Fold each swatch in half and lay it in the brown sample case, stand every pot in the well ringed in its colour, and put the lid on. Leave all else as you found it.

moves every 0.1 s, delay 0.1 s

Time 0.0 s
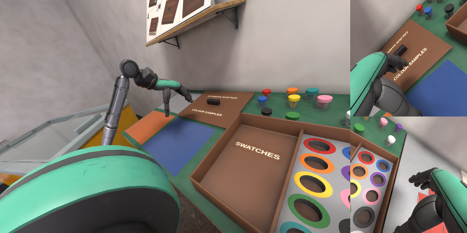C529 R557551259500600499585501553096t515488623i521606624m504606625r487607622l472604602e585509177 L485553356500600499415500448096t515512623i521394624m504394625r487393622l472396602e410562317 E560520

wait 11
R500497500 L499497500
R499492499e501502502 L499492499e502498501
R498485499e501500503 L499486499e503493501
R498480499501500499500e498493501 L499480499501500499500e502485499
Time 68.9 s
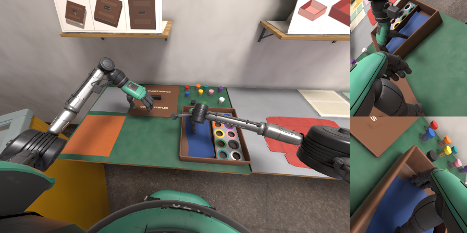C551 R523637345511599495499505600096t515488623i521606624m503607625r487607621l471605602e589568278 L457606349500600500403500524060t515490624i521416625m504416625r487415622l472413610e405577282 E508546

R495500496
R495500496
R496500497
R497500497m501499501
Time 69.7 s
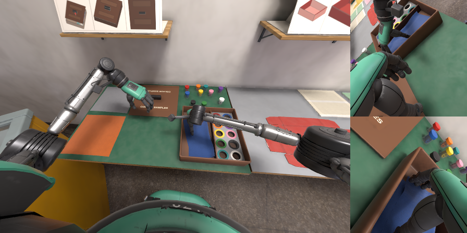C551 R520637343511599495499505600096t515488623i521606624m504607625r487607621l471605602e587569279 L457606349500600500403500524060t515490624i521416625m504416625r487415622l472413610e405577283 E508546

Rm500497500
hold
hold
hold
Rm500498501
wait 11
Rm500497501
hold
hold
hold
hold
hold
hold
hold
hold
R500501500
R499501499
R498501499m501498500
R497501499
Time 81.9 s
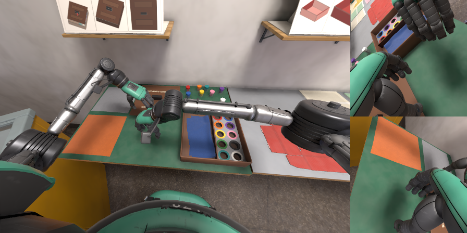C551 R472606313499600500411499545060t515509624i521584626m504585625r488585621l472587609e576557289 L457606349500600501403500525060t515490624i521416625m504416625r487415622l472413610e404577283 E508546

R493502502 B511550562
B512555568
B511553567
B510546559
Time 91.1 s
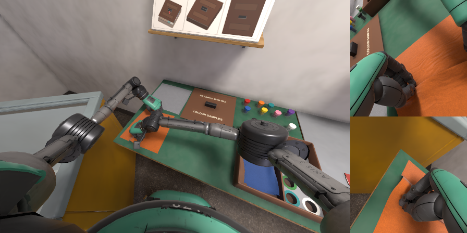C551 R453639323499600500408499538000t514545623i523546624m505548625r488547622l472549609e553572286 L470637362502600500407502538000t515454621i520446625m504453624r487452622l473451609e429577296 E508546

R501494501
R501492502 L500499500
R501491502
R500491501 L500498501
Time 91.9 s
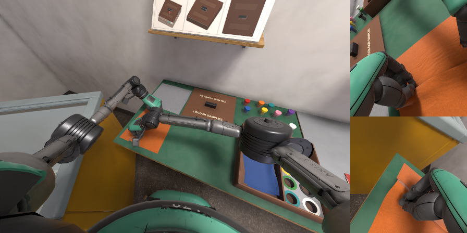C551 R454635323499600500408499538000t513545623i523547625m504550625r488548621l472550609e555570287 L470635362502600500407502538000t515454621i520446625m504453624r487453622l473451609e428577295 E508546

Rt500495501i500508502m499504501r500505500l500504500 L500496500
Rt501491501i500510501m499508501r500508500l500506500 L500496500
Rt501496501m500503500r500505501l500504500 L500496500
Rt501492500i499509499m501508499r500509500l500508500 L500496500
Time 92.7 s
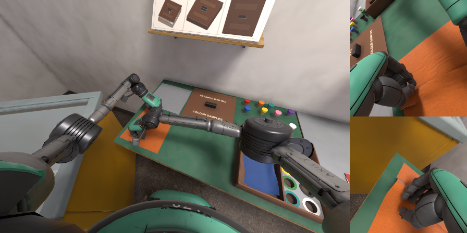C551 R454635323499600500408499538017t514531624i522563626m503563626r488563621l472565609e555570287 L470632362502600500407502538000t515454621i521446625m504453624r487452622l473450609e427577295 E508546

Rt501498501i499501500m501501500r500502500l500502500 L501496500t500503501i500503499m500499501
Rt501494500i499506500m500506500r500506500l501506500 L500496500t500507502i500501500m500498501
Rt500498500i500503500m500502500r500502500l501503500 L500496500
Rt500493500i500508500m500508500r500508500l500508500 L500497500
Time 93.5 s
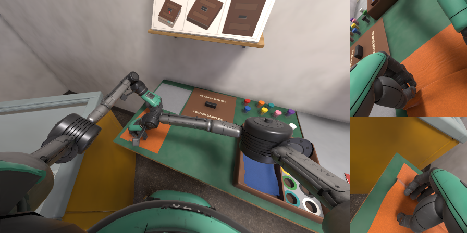C551 R454635323499600500408499538038t515520624i521573626m504574625r488574622l473576609e555570287 L470630362502600500407502538000t515458622i521448625m504452625r487449622l473447609e426576295 E508546

Rt500491500 Lt500500502i500502500
Lt500496500m500499500
Rl500501500 Lt500496499i500504499m500500499
Ri500501500 Lt501489496i499507497m500502498
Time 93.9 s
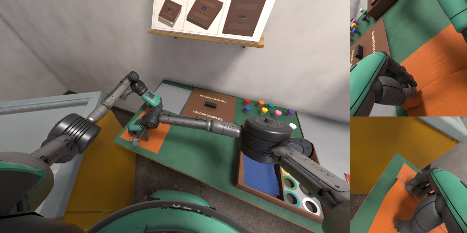C551 R454635323499600500408499538059t515510624i521584626m504584625r488584621l472586609e555570287 L470630362502600500407502538000t515460625i521448626m504450625r487449622l473447609e426576295 E508546

Lt500497499i500504499m500501500
Lt501497499
Lt501498499i500502499m501500500
L500501500t501501500i499499500m500497500r500497500l500497500
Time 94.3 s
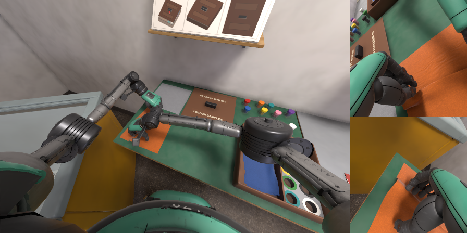C551 R454635323499600500408499538060t515509624i521584626m504584625r488584621l472587609e555570287 L470630362502600500407502538000t515459624i522449626m504450625r487449622l473447609e426576295 E508546

L499502500t500503500i500495500m500494500r500495500l500495500
L499502500499500501500t500506500i500490500m500490500r500492499l500493500
L499502500t501503500i500491501m500495500r500496500l500496500
L499502500t501507500i500490499m500493500r500493500l500493500
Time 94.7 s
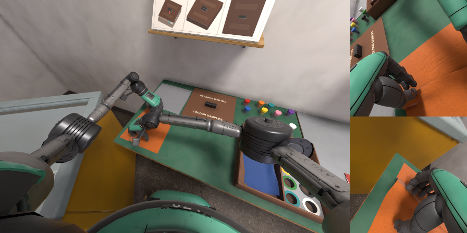C551 R454635323499600500408499538060t515509624i521584626m504584625r488584621l472587609e555570287 L470631362501600499407502538004t515464624i521446626m504443625r487443621l473441609e427576295 E508546

L499503499t500502500i500496499m500498500r500497500l500497500
L499503500t500506500i500494499m500493500r500493500l500493500
L499503500t500503500i500497500m500497500r500497500l500496500
L499503500t500507500i500493500m500493500r500493500l500493500
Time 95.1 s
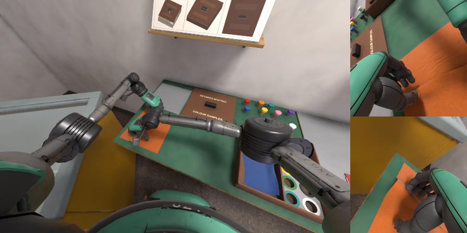C551 R454635323499600500408499538060t515509624i521584626m504584625r488584621l472587609e555570287 L469632362501600499407502538016t515469624i521438625m504437625r487437622l473435609e427576295 E508546

L499504500t500504500i500496500m500497500r500496500l500497500
L499503500t500506500i500494500m500494500r500494500l500494500
L499502500l500497500
L499502500t500506500i500494500m500494500r500495500l500494500
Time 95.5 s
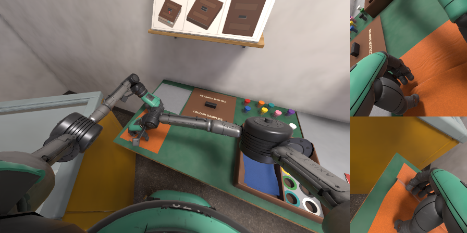C551 R454635323499600500408499538060t515509624i521584626m504584625r488584621l472587609e555570287 L469633362501600499407502538029t515475624i521431625m504431625r487430622l473429610e428576296 E508546

L498503500i500496500
L499502500500501500500t500506500i500495500m500495500r500495500l500494500
L499502500
L500503500
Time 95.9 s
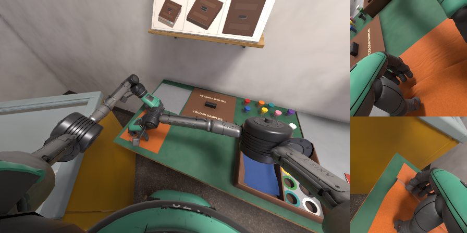C551 R454635323499600500408499538060t515509624i521584626m504584625r488584621l472587609e555570287 L468634362501600499408502539042t515482624i521425625m504425625r487424622l472422610e428576296 E508546

L500504500
L500505500
L500505500
L500504499
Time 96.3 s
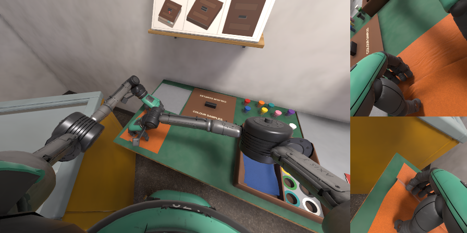C551 R454635323499600500408499538060t515509624i521584626m504584625r488584621l472587609e555570287 L468636362501600499408502539043t515483624i521424625m504424625r487424622l472421610e429576296 E508546

L500503499t500503500i500497500m500497500r500496500l500497500
Lt500504500
Li500497500m500497500
Lt500504500
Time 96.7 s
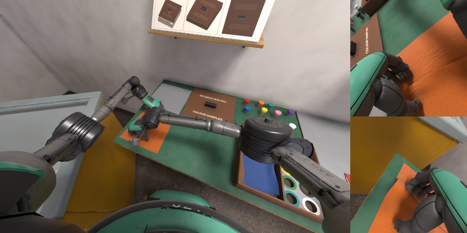C551 R454635323499600500408499538060t515509624i521584626m504584625r488584621l472587609e554570287 L468637362501600499408501539047t515484624i521422625m504422625r487420622l472418610e429576296 E508546

Lt500509500i500495500m500495500r500496500l500496500
Lt500510500m500493500l500495500
Lt500511500i500495500m500493500
Lt500510500m500494500
Lm500496501
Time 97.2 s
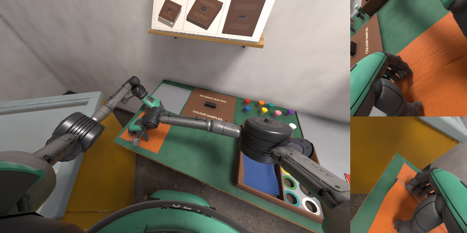C551 R454635323499600500408499538060t515509624i521584626m504584625r488584621l472587609e554570287 L468637362501600499408501539056t515488624i521417625m504416625r487416622l472413610e429576296 E508546

Lt500508500m500498501
L499502500t501512500i500496500m500494501r500495500l500496499
Lm500493501
hold
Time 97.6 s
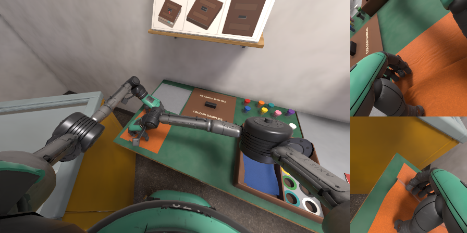C551 R454635323499600500408499538060t515509624i521584626m504584625r488584621l472587609e555570287 L468637362501600499408502539067t515496624i521415625m504413625r487415622l472412609e429576296 E508546

Lt500501500m500494501
Lt500504499i500495500m500489500r501495500l500496498
Lt500503500m500487500
Lt499501500m500487500r500496500l500497499
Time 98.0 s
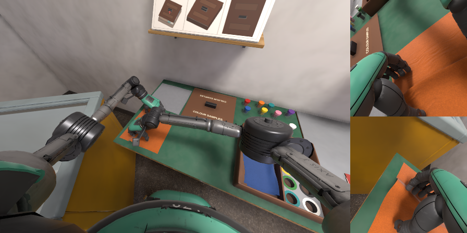C551 R454635323499600500408499538060t515509624i521584626m504584625r488584621l472587609e555570287 L468637362502600499408502538081t516504624i521408625m504408625r488408622l472407607e429576296 E508546

Lt499496500l500501501
Lt500500501i500495500m500488499r500495500l500498499
L501502499m500489499r500495500l500496498
Lm500491500
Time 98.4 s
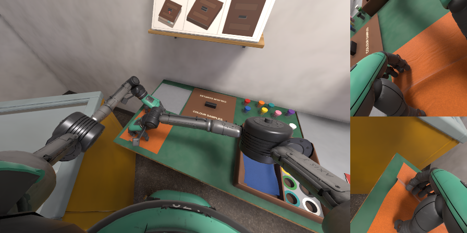C551 R454635323499600500408499538060t515509624i521584626m504584625r488584621l472587609e555570287 L468637362501600499408502538089t515503625i521404625m504395624r488403622l473406607e429576296 E508546

Lt500502500m500503501
Lt499507498i500496500m500503501r500495500l499493497
Lt499508498m500504500
Lt499508498i500496500
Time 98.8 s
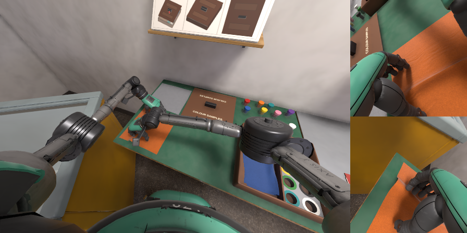C551 R454635323499600500408499538060t515509624i521584626m504584625r488584621l472587609e554570287 L468637362501600499408501539094t515506624i521400625m504395625r487399622l472402606e429576296 E508546

hold
L500500499m500504501
L500499499m500505501
L501497499t501498500
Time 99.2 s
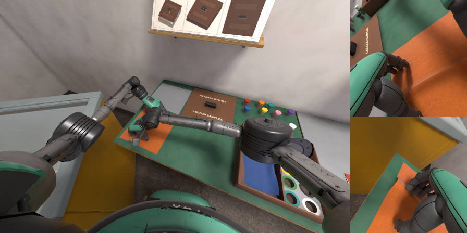C551 R454635323499600500408499538060t515509624i521584626m504584625r488584621l472587609e555570287 L469637362501600499408502539096t514512623i521397625m504396625r487397622l472399604e429576296 E508546

L502495499t501497501m500504501
L502494499m500500501
L502494499m500498500
hold
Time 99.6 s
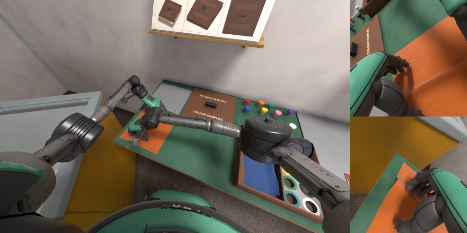C551 R454635323499600500408499538060t515509624i521584626m504584625r488584621l472587609e555570287 L469635362501600499408502539096t515510624i521397625m504399626r487397622l472399604e428576296 E508546

L501498500
hold
hold
R498500501t500501500i500499500l500499500 Lt500497501i500501500r500503500l500502501
R496501501m500499500r500499500 Lt500492502i500503501m500501500r500505500l500504502
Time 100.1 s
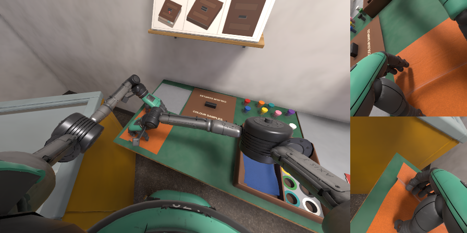C551 R453635323499600500408499538059t515509624i521584626m504584625r488584621l472587609e554570287 L469634362501600499408502539096t515509624i521398625m504398625r487398622l472399604e428576296 E508546

R495501502t500505500l500499500 Lt500497500i500502500m500502500r500501500l500501501
R494501502t500502500i500499500m500498500r500498500l500499500 L499499500t500497500i500505500m500505500r500504500l500502501
R493500502t500504500i500498500r500499500 Lt500499499i500504500m500505500r500504500l500503501
R493501502t501508500i500495500m500497500r500499500l500499500 Lt500497500i500505499m500505500l500505502
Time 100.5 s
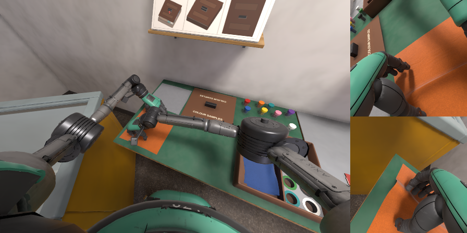C551 R451635324499600500408499538055t515512624i521583626m504583625r488583621l472585609e552570287 L469634362501600499408502539085t515504625i521405627m504401625r487402622l472403606e428576296 E508546

R493501503500500499500t500499500i500499500m500499500r500499500 Lt500497500i500501498m500505500r500504500
R493502503t500498500l500499500 L499500500t500496500i500502498m500505500r500504500l500503501
R493501503i500501500r500499500 Li500499499m500505500r500504500
R492501502t500499500i500499500m500499500r500498500l500498500 Lt500494500i500502500m500505500r500505500l500502500
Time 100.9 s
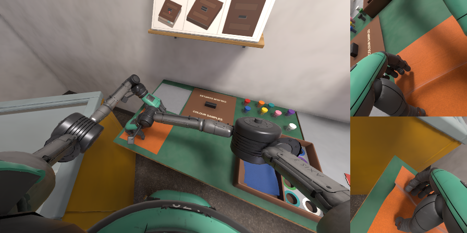C551 R449636325500600500408500538053t515514624i521581626m504581625r488582622l472584609e548570287 L469634362501600499408502539076t516499625i521409626m504407625r488407622l473411609e428576296 E508546

R493501503 L500499501t499496500i500503500m500505500r500505500
R494501502t500501500i500498500m500498500 Lt499494500i500506500m500505500r500505500l499501499
R496501502t500505500i500498500 Lt500497500i500508500m500505500r500505500l499499499
R496501501t500501500i500499500 L500500500t500497500i500503500m500505500r500504500l499498499
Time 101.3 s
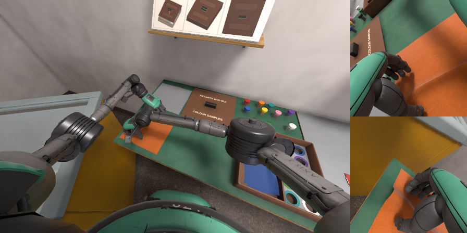C551 R446636326500600500408500538051t515513624i521580626m504580625r488581622l472582609e545570286 L469634362501600499408502539065t515494625i521413626m504414625r488413622l473416611e428576296 E508546

R497502501 L500501500t500497500i500503500r500503500l499497498
R499504500 L500503500t500497500l499492498
R501506500500500499500 L500505499t500499500i500500499
R501506500 L500506499t500493500i500503500m500502500l499494498
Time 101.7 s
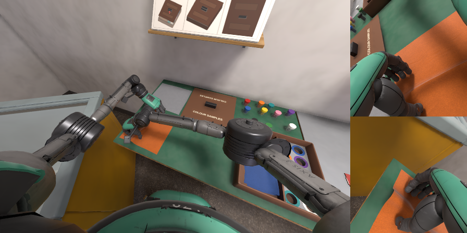C551 R445638327500600500408500538049t515515624i521579626m504579625r488580622l472582609e543570286 L469635362501600499408502538058t515490625i521417626m504418625r488417622l473414610e429576296 E508546

R500505500 L500506499t500499500i500501500m500501500l500503500
R500504500t500497500i500503500m500503500r500502500l500502500 L500504500t500497500i500502500l499503500
R500503500l500503500 L500503500t500500499i500500499m500499500r500499500l500502500
R500502500i500504500m500503500 Lt500502500i500498500m500497500r500498500l500499500
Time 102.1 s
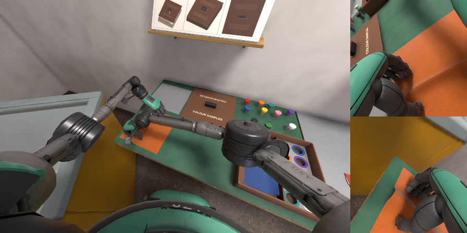C551 R445639327501600500408501538051t515513624i521579626m504580625r488581622l472583609e542571286 L469637362501600499408501538054t515488625i521419625m504419625r488417622l472414609e429576296 E508546

Rm500503500r500501500 Lt500504500i500496500m500496500r500497500l500498500
Rt500498500i501504500 Lt500504500
Ri501505500 Lt499505500i500498500m500496500
Lt499505500
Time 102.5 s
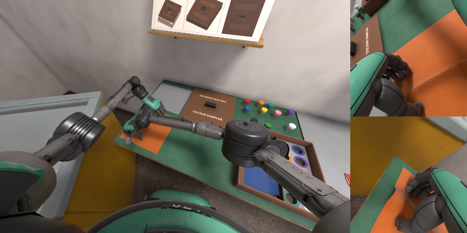C551 R445639327501600500408500538054t515513624i521581626m504582625r488583622l472585609e542571286 L469637362501600499408501539058t516489624i521415625m504416625r488414622l472412609e429576296 E508546

Rt500497500 Lt499506500m500497500
Rt501495500i500505500m500504501r500502500l500502500 Lt499507500i500499500m500497500r500499500l500499500
Rt501493500i500506500m500505501r500503500l500503500 Lt499510500i500496500m499494501r500496500l501499500
Rt501493500i500506500m500506501 Lt499511500r500497500l501499500
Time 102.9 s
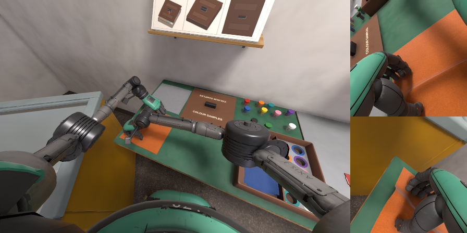C551 R445639327501600500408500538058t515510624i521584626m504583625r488584622l472587609e542571286 L469637362501600499408501539061t515490624i521414625m504413625r488414622l472411609e429576296 E508546

Rt500497500i500504499 Lt499511499m500496500l500499500
Rt500498500i500506499m501509500r500503500l500502499 Lt500507499i500498500m500495500r500498500l500497499
Rm501511500r500504500 Lt500503500i500497500m500493500r500496500l500496499
Ri500500501r500503500 Lt500499501
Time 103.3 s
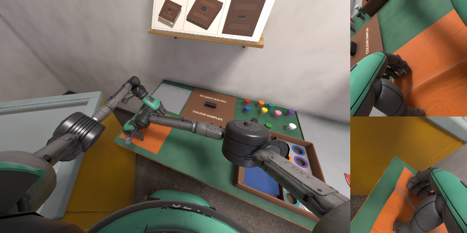C551 R445640327501600501408500538069t516505624i521591625m504587625r488588622l472589609e542571286 L469637362502600499408502538076t515501624i521410625m504410625r488409622l473408608e429576296 E508546

Rt499500500i500497501m500508501l500501500 Lm500493501
Rt499497500i500499501m500509501r500503500l500503499 Lt501501500i500496500m500492500r500497500l499496498
Rt499496500i500501500 Lt501502500m500491501r500497500
Rt500497500m499509501 Lm500491500
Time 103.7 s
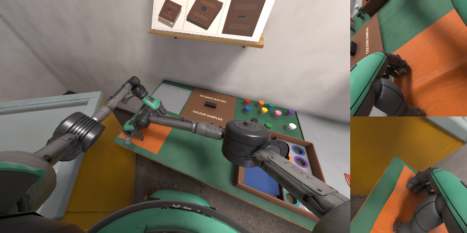C551 R445640327501600501408500538071t515504624i521590626m505591625r488590622l472592608e542571286 L469637363501600499408502538079t515501625i521406625m504406625r487406622l473407608e429576296 E508546

Rt500499500m499508500l501499500
R500501500
R500498500l501499501 L500501499
R500494500m500504500 L500499499t500497500i500502500m500501500r500504500l499500500
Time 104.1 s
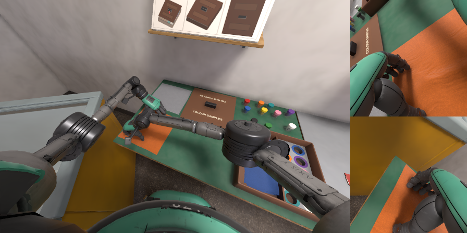C551 R445639327500600501408500538076t515502624i521591626m504595625r488591622l473591608e542571286 L469637362501600499408502538084t515502625i521405625m504400625r487405622l473407608e429576296 E508546

R502493500m500499500 L500497500t500490501i500505501m500505501
R506494498m500494500l499501500 L500495500t501483501i500509501m500508500
R511495495m500494500l499502499 L502494499t500503500i500498500m500503500r500497500l500494498
R514496494 L503494498r500496500
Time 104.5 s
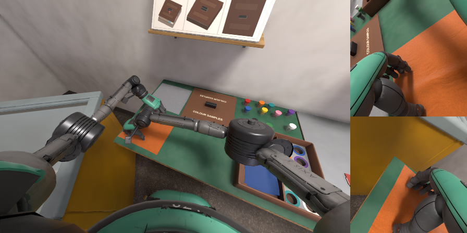C551 R447637326501600500408501538076t515502624i521591626m504594625r488591622l473592608e544570286 L469635362501600499408502539067t516490626i521412626m504406625r488408622l472409609e429576296 E508546

R516498493m500498500 L503496498
R515499494e518508497 L503497499t500504499
R509500496e511508496
hold
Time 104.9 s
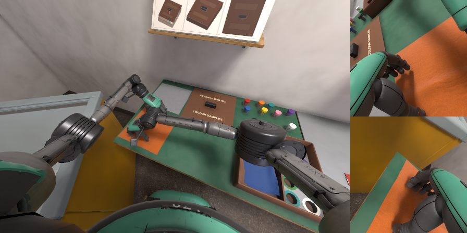C551 R453636323501600500408501538074t515502624i521591626m504592625r488591622l473590609e552571286 L470634361501600499408501539081t515501625i521405626m504405625r487405622l473405607e428576295 E508546

L500499500
hold
Rt500503500i500498500m500497500r500498500l500501500 Lt500498500i500502500m500503500r500502500l500501500
Rt500505500m500499500 Lt500496500i500501500m500501500
